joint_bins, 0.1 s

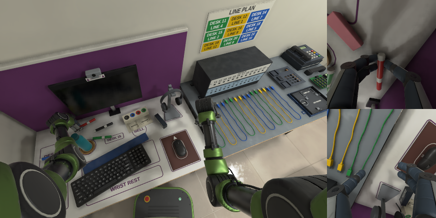R joints -4 5 98 -26 -72 -139, 551 -235 886, 0 -1 -100, -81 59 -1, 72, tips 0 -45 145, 12 44 147, -12 44 147. L joints 40 27 47 19 -36 166, 556 571 768, 8 -13 -99, 83 56 0, 11, tips 0 13 144, 12 -16 146, -12 -14 146. Torso joints 697. Base. Head 0 57. Camera 103 1 1689, 54 0 -84, 0 -100 0

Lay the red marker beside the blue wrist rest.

128 128 128 128 128 128 148 128 128 128 128 128 128 128 128 128 128 126 135 128 123 124 0 128 128 128 128 128 128 128 128 128 128 128 128 128 128 128
